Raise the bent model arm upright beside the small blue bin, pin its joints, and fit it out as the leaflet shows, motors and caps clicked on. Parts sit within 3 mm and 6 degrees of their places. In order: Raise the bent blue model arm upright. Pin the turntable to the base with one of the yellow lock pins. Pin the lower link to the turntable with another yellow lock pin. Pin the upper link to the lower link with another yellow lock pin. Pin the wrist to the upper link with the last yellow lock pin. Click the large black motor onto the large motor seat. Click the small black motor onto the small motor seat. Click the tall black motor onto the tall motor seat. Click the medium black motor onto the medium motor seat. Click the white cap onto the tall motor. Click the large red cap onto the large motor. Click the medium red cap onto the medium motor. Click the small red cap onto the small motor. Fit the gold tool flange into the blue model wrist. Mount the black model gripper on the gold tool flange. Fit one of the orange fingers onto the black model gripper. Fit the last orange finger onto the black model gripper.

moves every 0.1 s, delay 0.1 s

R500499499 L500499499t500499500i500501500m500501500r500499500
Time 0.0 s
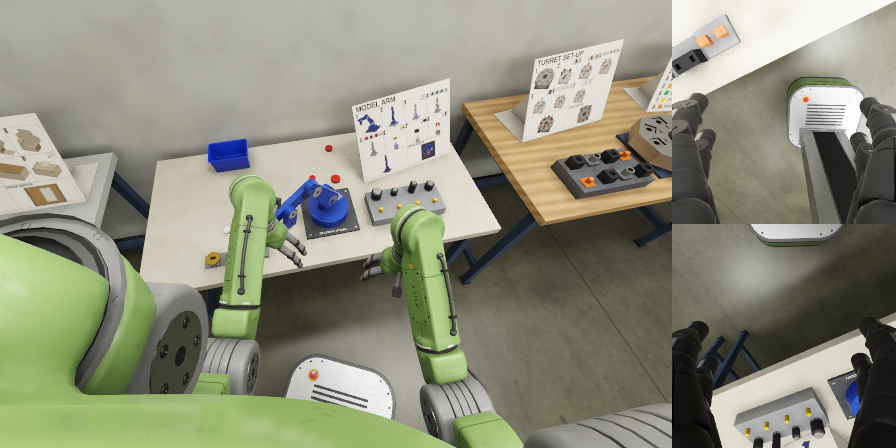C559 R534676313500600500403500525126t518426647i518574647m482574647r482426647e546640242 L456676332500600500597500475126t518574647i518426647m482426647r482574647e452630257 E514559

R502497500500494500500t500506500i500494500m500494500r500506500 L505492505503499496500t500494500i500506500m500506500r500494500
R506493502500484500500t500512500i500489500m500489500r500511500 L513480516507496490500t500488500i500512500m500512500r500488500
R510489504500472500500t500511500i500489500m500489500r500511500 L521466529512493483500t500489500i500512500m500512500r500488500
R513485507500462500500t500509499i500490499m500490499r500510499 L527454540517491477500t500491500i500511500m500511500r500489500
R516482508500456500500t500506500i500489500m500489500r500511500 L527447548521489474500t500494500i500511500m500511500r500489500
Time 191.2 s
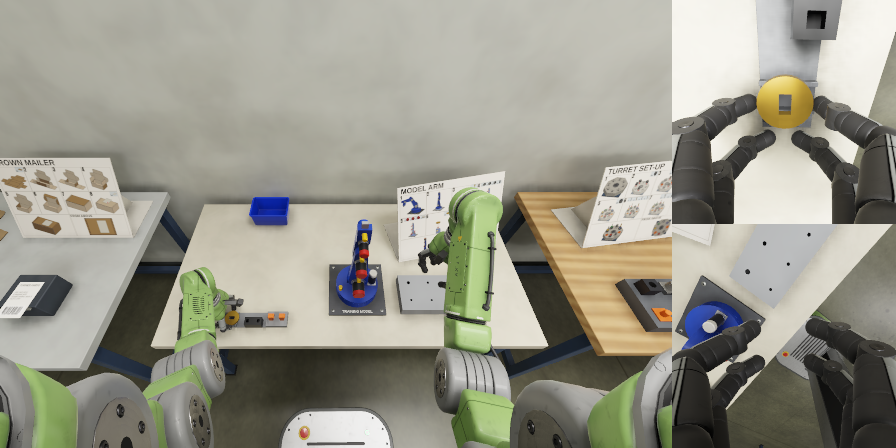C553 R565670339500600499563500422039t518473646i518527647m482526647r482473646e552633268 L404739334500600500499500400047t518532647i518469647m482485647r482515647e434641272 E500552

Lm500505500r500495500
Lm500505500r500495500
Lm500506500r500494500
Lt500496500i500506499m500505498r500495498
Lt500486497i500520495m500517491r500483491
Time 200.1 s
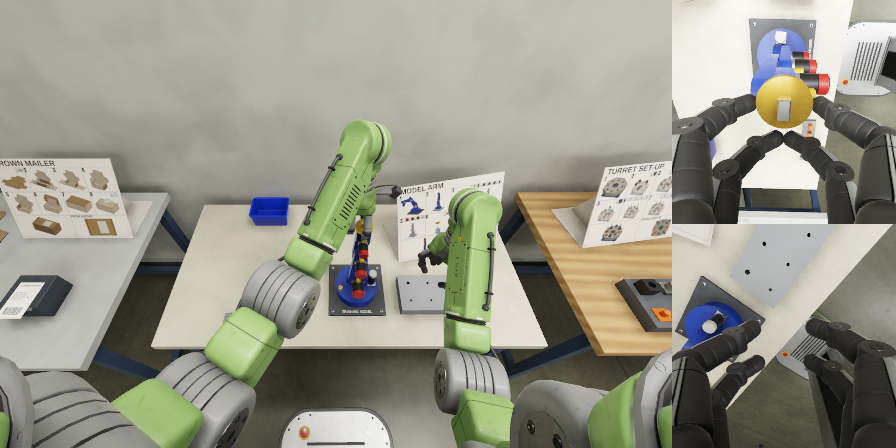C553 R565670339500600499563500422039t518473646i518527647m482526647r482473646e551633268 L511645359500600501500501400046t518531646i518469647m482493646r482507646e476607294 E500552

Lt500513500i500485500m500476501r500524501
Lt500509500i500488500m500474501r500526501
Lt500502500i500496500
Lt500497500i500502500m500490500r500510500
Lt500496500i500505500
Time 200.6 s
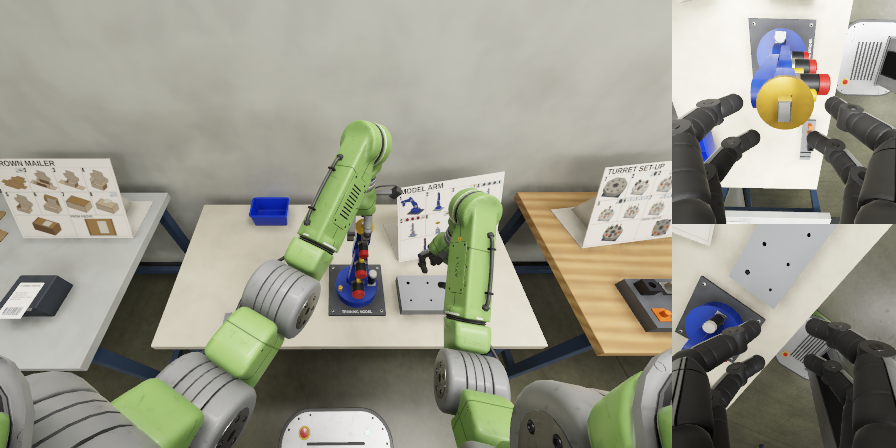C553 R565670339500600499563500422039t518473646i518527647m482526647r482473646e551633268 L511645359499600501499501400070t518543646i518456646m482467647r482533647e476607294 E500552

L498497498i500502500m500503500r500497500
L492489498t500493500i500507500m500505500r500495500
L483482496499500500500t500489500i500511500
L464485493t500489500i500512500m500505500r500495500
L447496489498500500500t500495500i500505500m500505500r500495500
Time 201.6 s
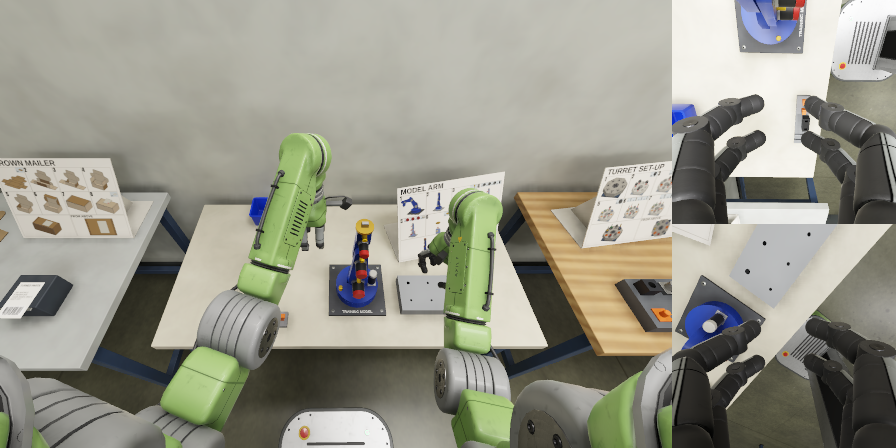C553 R565670339500600499563500422039t518473646i518527647m482526647r482473646e552633268 L481649352500600499499499400033t518525646i518475646m482476646r482524646e460613282 E500552

L456544482
L456545482
L456545483
L456544483
L457544483
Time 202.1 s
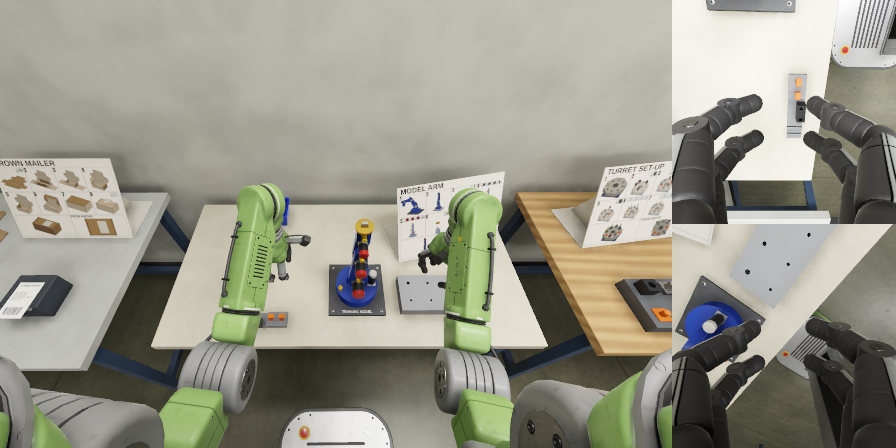C553 R565670339500600499563500422039t518473646i518527647m482526647r482473646e551633268 L457673343500600499499499400037t518527646i518473647m482473646r482527646e450630269 E500552

L458546483
L460547484
L464550485
L470554486501501500500
L477557487
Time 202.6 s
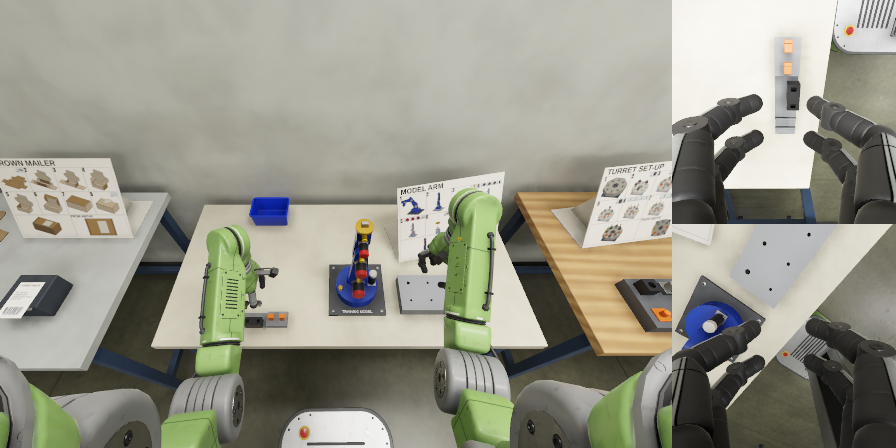C553 R565670339500600499563500422039t518473646i518527647m482526647r482473646e551633268 L436698335500600498499498400037t518527646i518473647m482473646r482527646e445640259 E500552

L483558488502502501500
L488549491
L492537494
L496519496
L499506498501501500500
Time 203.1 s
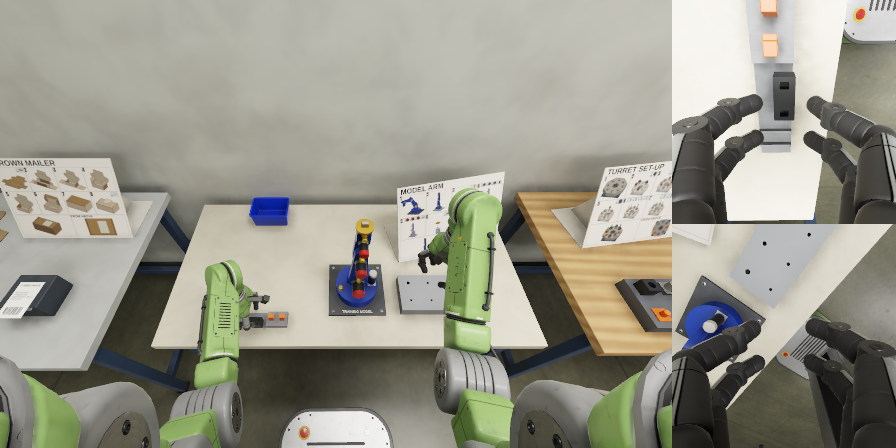C553 R565670339500600499563500422039t518473646i518527647m482526647r482473646e551633268 L427725330500600499497499400037t518527646i518473647m482473646r482527646e444644257 E500552

hold
hold
hold
hold
L501499500
hold
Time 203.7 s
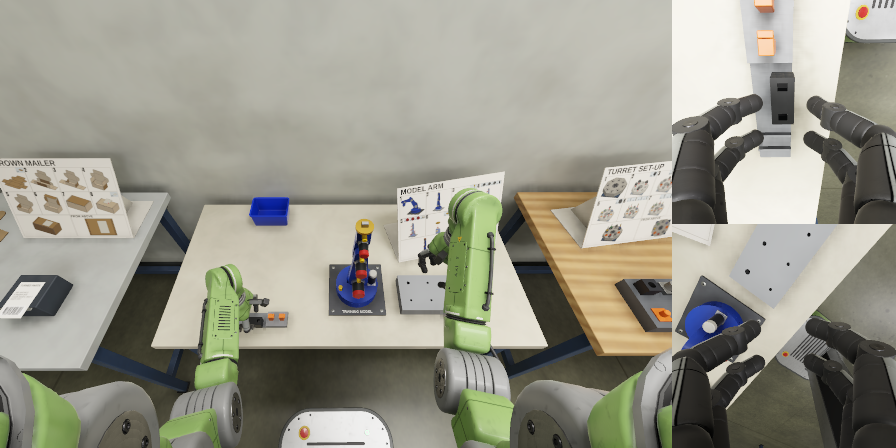C553 R565670339500600499563500422039t518473646i518527647m482526647r482473646e551633268 L427727330500600500496500400037t518527646i518473647m482473646r482527646e444645257 E500552

L501500500
hold
hold
hold
L501511500500498500500
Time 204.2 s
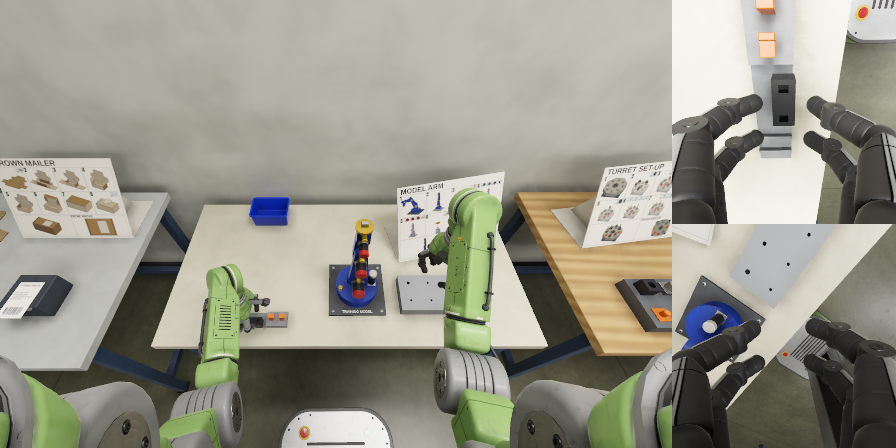C553 R565670339500600499563500422039t518473646i518527647m482526647r482473646e551633268 L427727330500600500496500400037t518527646i518473647m482473646r482527646e444645257 E500552

L502523500500496501500
L501524500500497501500
L500518500500498500500
L500510499
hold
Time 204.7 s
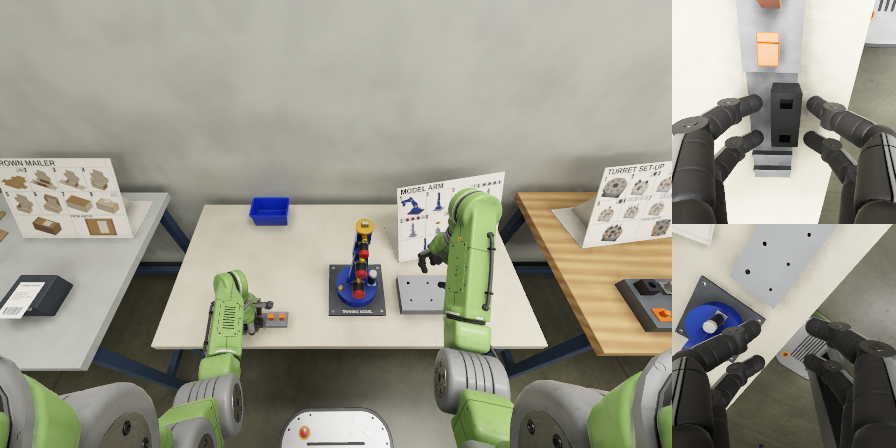C553 R565670339500600499563500422039t518473646i518527647m482526647r482473646e551633268 L428737330499600499501499400037t518527646i518473647m482473646r482527646e444645260 E500552

hold
hold
L500501499t500498500i500503500m500502500r500498500
L500503499500501500500t500496500i500505500m500505500r500495500
Lt500496500i500505500
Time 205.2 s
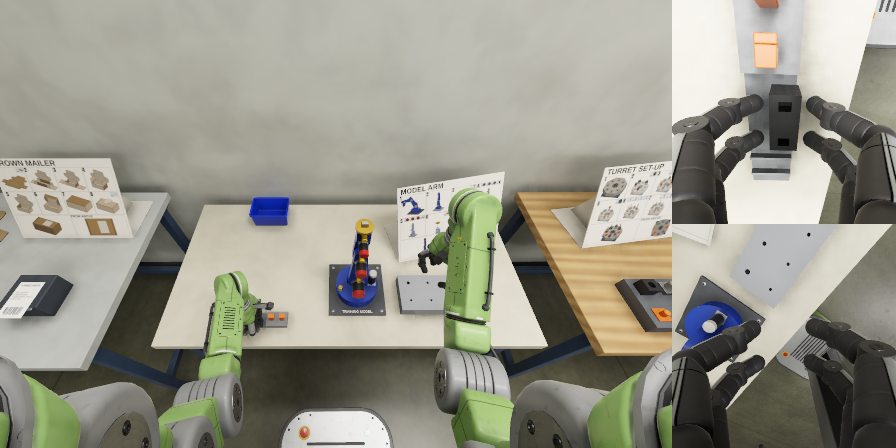C553 R565670339500600499563500422039t518473646i518527647m482526647r482473646e551633268 L428737330500600500501500400035t518526646i518475647m482474646r482526646e444645261 E500552

Lt500496500i500505500m500505500r500495500
Lt500496500i500505500m500505500r500495500
Lt500496500i500505500m500505500r500495500
L501500499t500496500i500505500m500505500r500495500
Lt500498499i500505498m500504498r500496498
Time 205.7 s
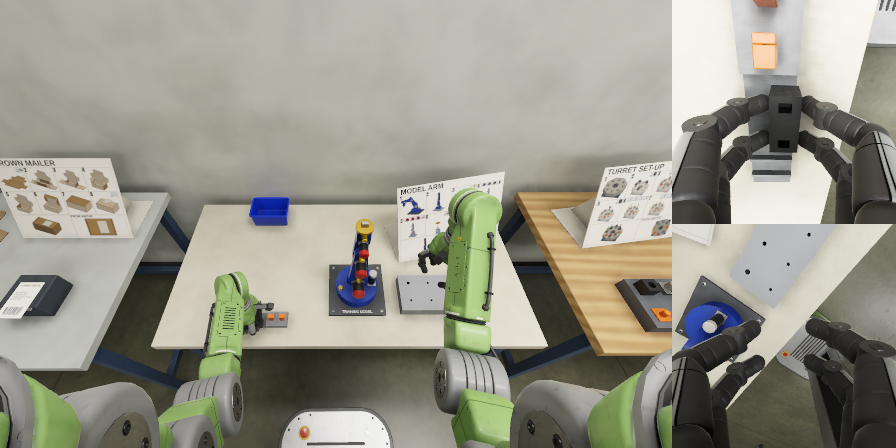C553 R565670339500600499563500422039t518473646i518527647m482526647r482473646e551633268 L428738330500600499500499400024t518520646i518481647m482480647r482520647e444645261 E500552

L500500499t500490496i500516493m500515494r500484494
Lt500483492i500526487m500525488r500474488
Lt500480491i500528486m500528487r500471486
Lt500481492r500472487
hold
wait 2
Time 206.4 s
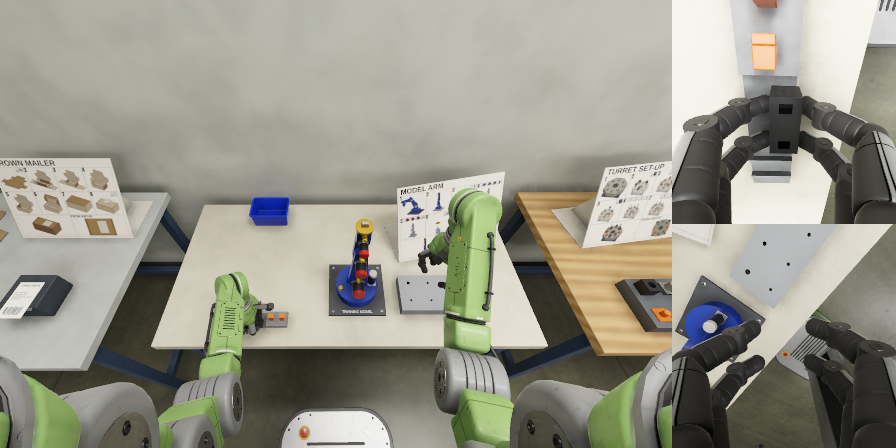C553 R565670339500600499563500422039t518473646i518527647m482526647r482473646e551633268 L428738330500600499500499400020t518519646i518483646m482482646r482518646e444645261 E500552

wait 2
L500488499
L501475500
L502464501
L504457503
L507447505
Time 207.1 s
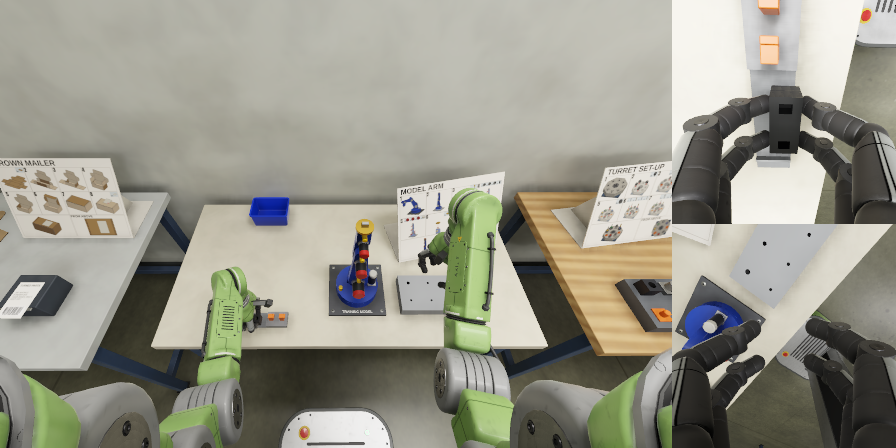C553 R565670339500600499563500422039t518473646i518527647m482526647r482473646e551633268 L429729330500600500500500400020t518519646i518483646m482482646r482518646e444645258 E500552

L511441507
L516440510
L522441511
L529444513
L535448513
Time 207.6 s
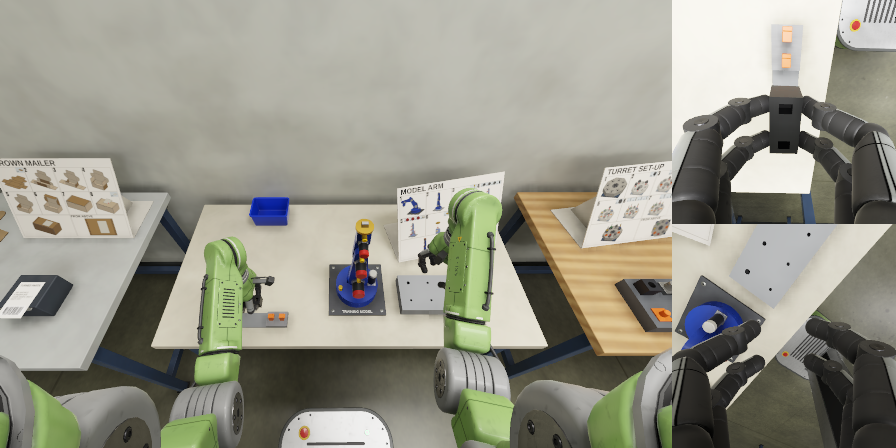C553 R565670339500600499563500422039t518473646i518527647m482526647r482473646e551633268 L435700335499600500500500400020t518519646i518483646m482482646r482518646e446641258 E500552

L539451514
L542454515
L544454516
Re500501501 L544455515e513473525
L543454515
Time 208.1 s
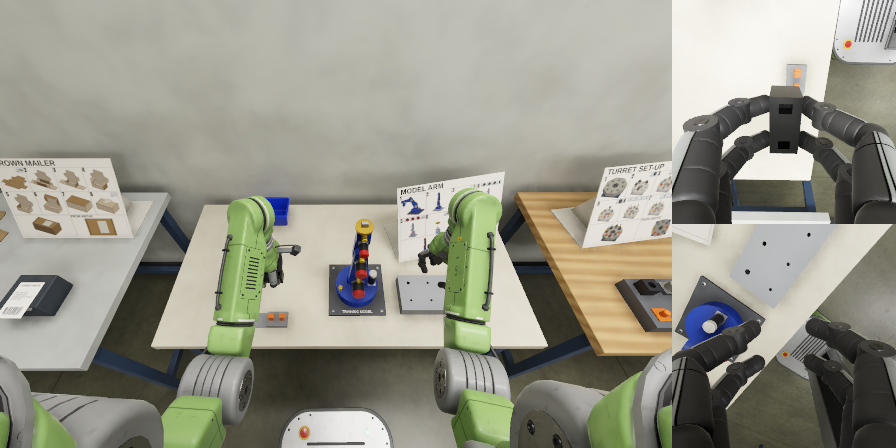C553 R565670339500600499563500422039t518473646i518527647m482526647r482473646e551633268 L456674342499600500500500400020t518519646i518483646m482482646r482518646e450633268 E500552

L542455515500500499500
L542455515
L542453515
L541453515
L541455514
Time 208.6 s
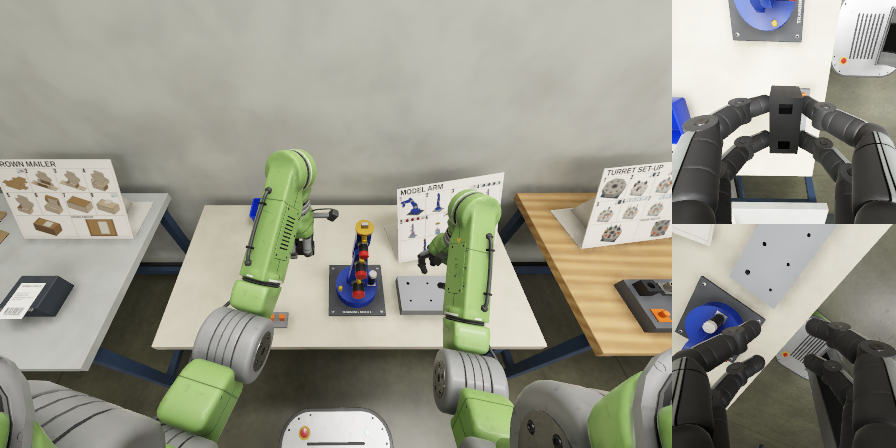C553 R565671339500600499563500422039t518473646i518527647m482526647r482473646e551634268 L478652351499600500500500400020t518519646i518483646m482482646r482518646e459616281 E500552

L543460513
L544467511
L545477508
L545486506
L540495504500499499500
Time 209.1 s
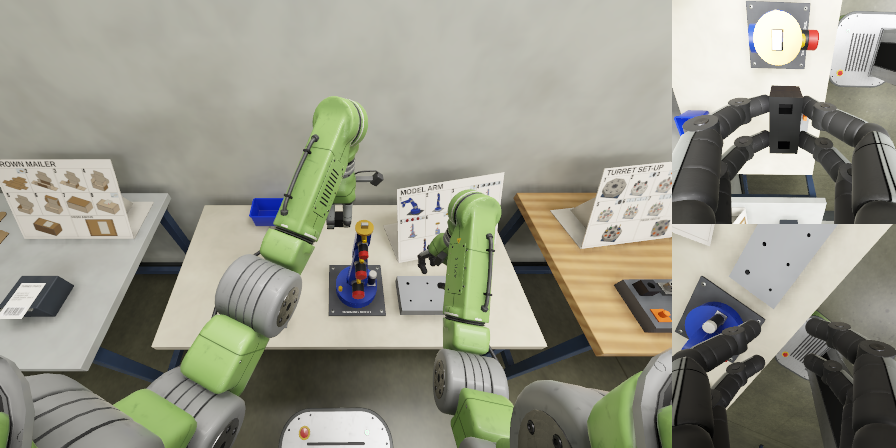C553 R565671339500600499563500422039t518473646i518527647m482526647r482473646e551634268 L501633357499600499500499400020t518519646i518483646m482482646r482518646e471598292 E500552

L532501503
L518509501
L505512500
L499510499
hold
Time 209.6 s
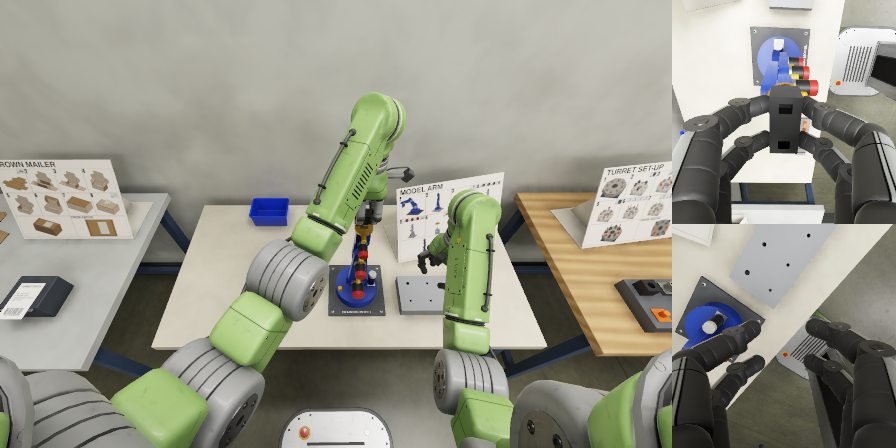C553 R565671339500600499563500422039t518473646i518527647m482526647r482473646e551634267 L515634359499600499501499400020t518519646i518483646m482482646r482518646e479598297 E500552

L498500498
hold
hold
hold
hold
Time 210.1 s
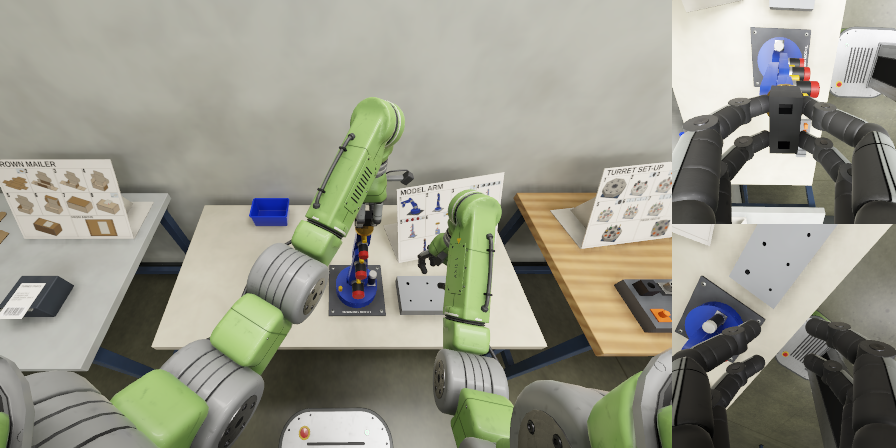C553 R565671339500600499563500422039t518473646i518527647m482526647r482473646e551634268 L516636359500600499501499400020t518519646i518483646m482482646r482518646e479600297 E500552

hold
L497499498
hold
hold
hold
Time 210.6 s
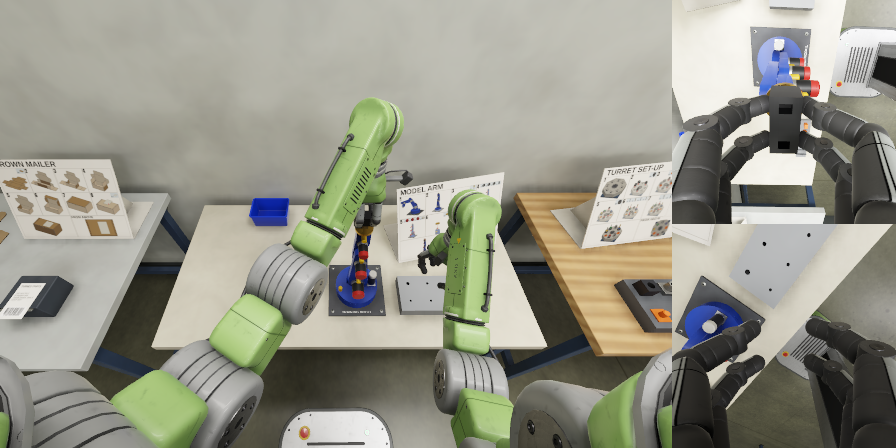C553 R565671339500600499563500422039t518473646i518527647m482526647r482473646e551634268 L515636359500600499501499400020t518519646i518483646m482482646r482518646e479600297 E500552

L499500498
L499502498
L499503498
L499503498e500499501
L498503498e500498501
L498503498500500500500e500499501
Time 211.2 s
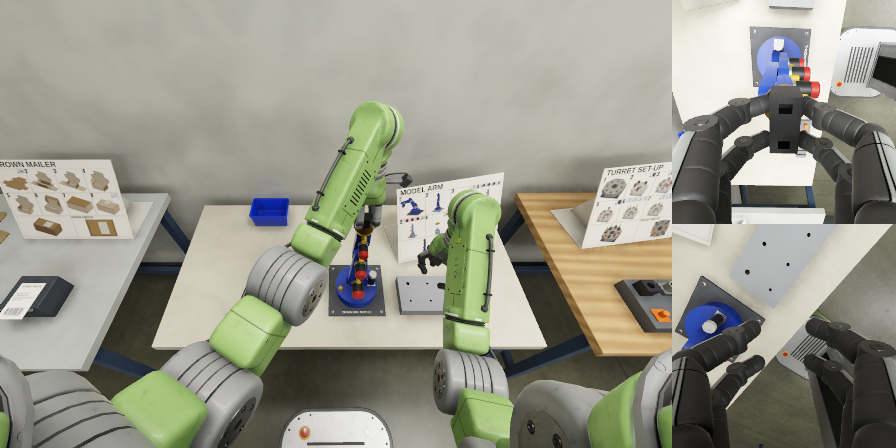C553 R565672339500600499563500422039t518473646i518527647m482526647r482473646e551635268 L515638359500600499501499400020t518519646i518483646m482482646r482518646e479601296 E500552

Le500500502
hold
L499499499
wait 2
L499500498
L499502498
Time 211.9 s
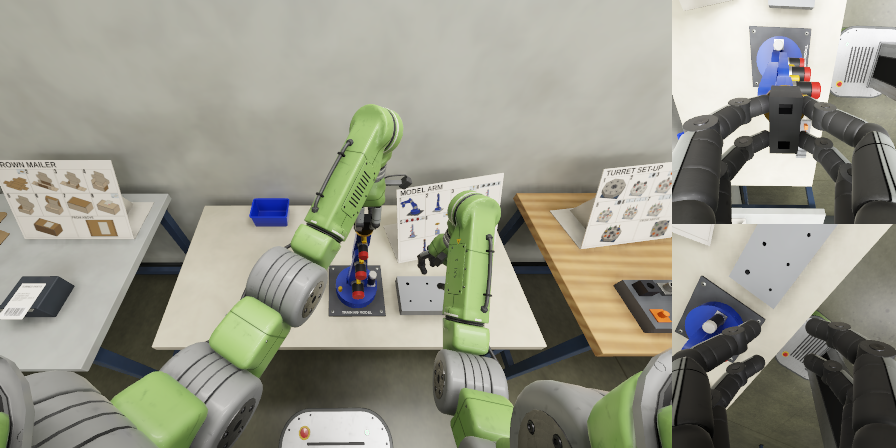C553 R565672339500600499563500422039t518473646i518527647m482526647r482473646e551635268 L515639359500600499501499400020t518519646i518483646m482482646r482518646e479601296 E500552

L499504498t500481492i500527488r500472487
L499504499
L499504499
L499503499
hold
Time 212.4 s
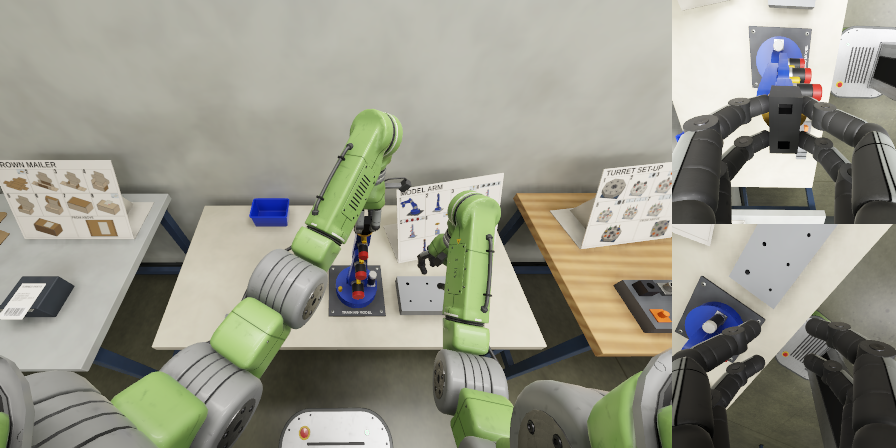C553 R565672339500600499563500422039t518473646i518527647m482526647r482473646e551635268 L515641359500600499501499400020t518519646i518483646m482482646r482518646e479603296 E500552

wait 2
Lt500486495i500521492m500521492r500478491
L498500498t500495499i500507498m500507498r500492498
Lt500501500i500499500m500499500r500501500
Lt500501500i500499500m500499500r500501500
Lt500502500i500499500m500499500r500502500
Lt500502500i500498500m500498500r500502500
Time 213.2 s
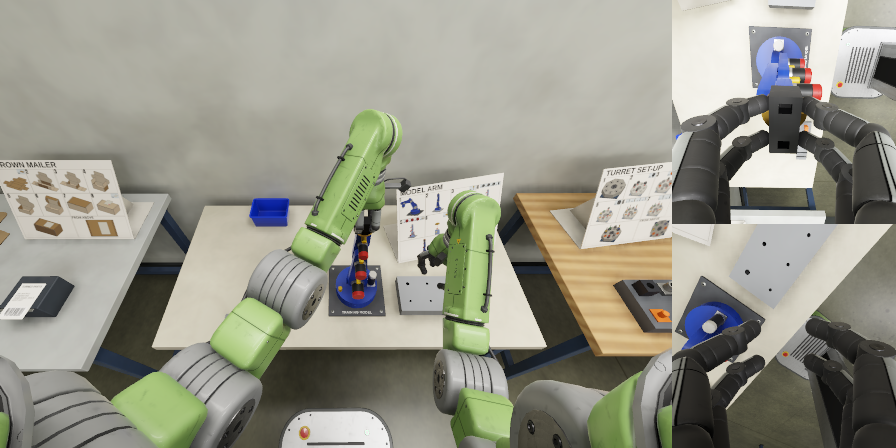C553 R565672339500600499563500422039t518473646i518527647m482526647r482473646e551635268 L515641359500600499501499400024t518521646i518480646m482480646r482520646e479603296 E500552

Lt500505500i500494500m500495500r500506500
L499499499t500505500i500493500m500494500
hold
Lr500502500
hold
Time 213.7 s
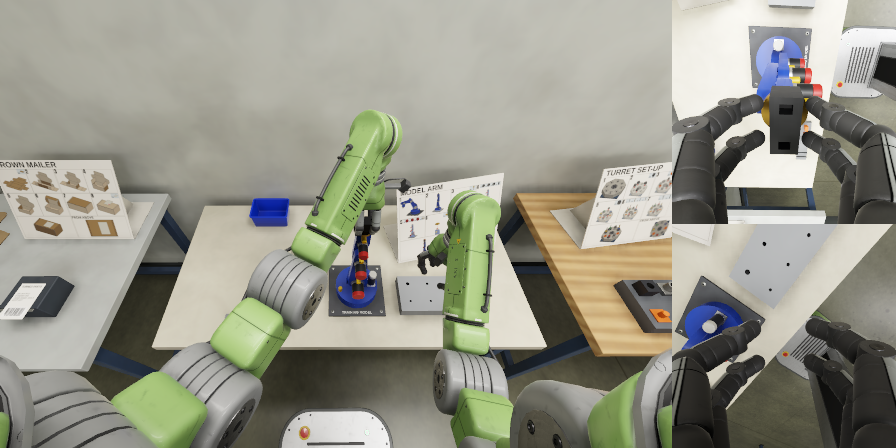C553 R565672339500600499563500422039t518473646i518527647m482526647r482473646e551635268 L515641359500600499501499400036t518526646i518474646m482474646r482526646e479603296 E500552

Lr500501500
L498497498
L498489498
L493482498t500498500i500503500m500502500r500498500
L474482496t500496500i500505500m500504500r500496500
L453490492r500496500
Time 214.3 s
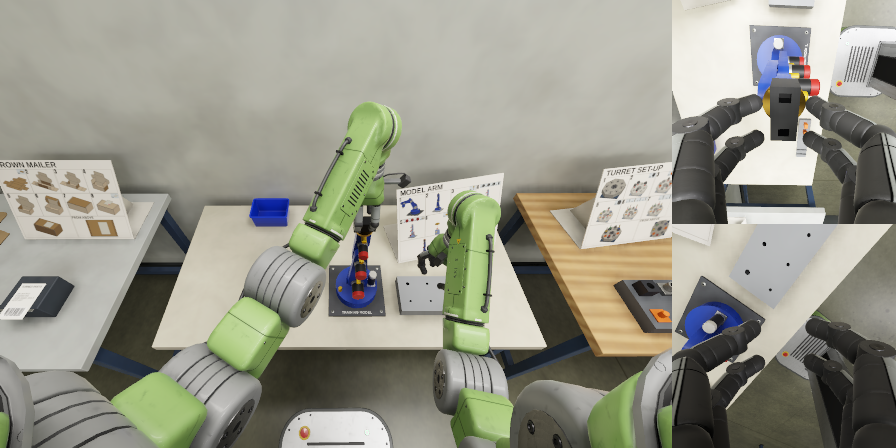C553 R565672339500600499563500422039t518473646i518527647m482526647r482473646e551635267 L513636359500600499501499400035t518525646i518474646m482474646r482526646e478600296 E500552

L442504489t500496500i500504500m500504500r500496500
L442517487500500501500t500496499i500507498m500507498r500493498
L447530485t500499500i500501500m500501500r500499500
L453538484t500496499i500507498m500506498r500494498
L458543484t500490497i500515495m500514495r500486495
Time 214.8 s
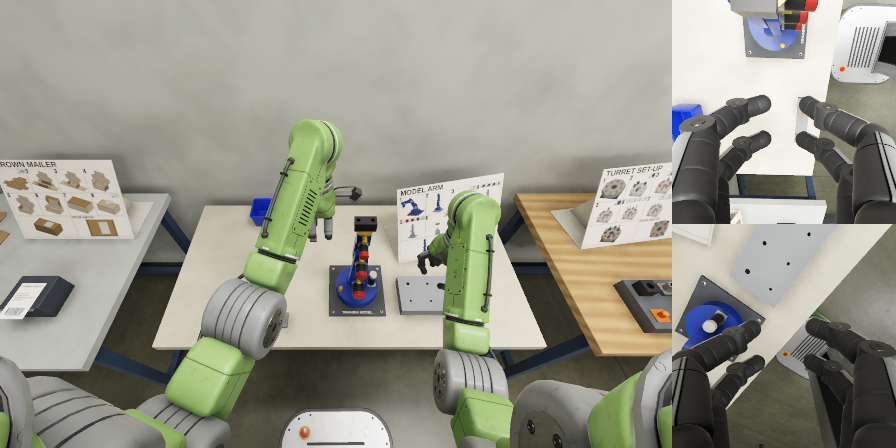C553 R565672339500600499563500422039t518473646i518527647m482526647r482473646e552635268 L486644353500600500501500400024t518520646i518481646m482480645r482520646e464607286 E500552

L459544484t500499500i500502500m500502500r500498500
L459544483t500504502i500493503m500494503r500506503
L459544483i500489504
L458544483
L458543484i500498500r500502500
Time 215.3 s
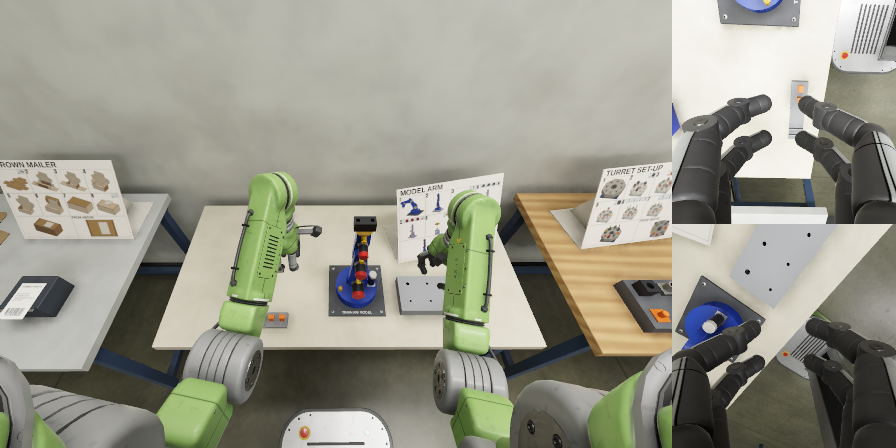C553 R565672339500600499563500422039t518473646i518527647m482526647r482473646e551635268 L464667345500600500501500400024t518520647i518480647m482480647r482520647e453625274 E500552

L458543484t500501500
L459542484
L460543484
L463545484500501500500
L470549485
